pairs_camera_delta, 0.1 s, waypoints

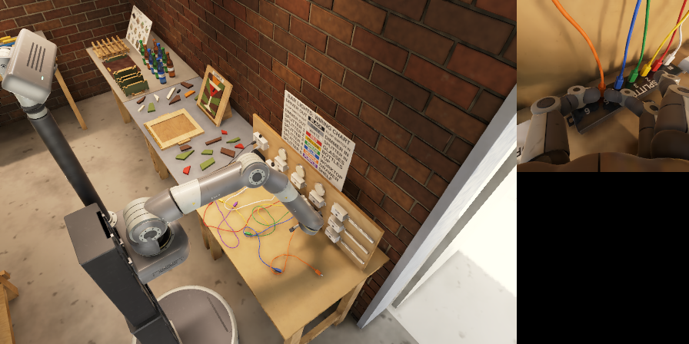R 240 221 1655, 8 4 100, -50 -87 7, 5, tips 0 -16 159, 30 94 176, 0 12 161, -30 94 176. Base. Camera 2280, 0 -67 -74

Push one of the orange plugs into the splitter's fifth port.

position x=+7 y=-5 z=+3 rotation rx=+0.3 ry=+0.4 rz=-0.2 grip=-5 thumb thumb_x=+0 thumb_y=+17 thumb_z=-11 index index_x=+0 index_y=+0 index_z=+0 middle middle_x=+0 middle_y=-27 middle_z=-19 ring ring_x=+0 ring_y=+0 ring_z=+0 | base forward=+0 left=+0 turn_left=+0.0
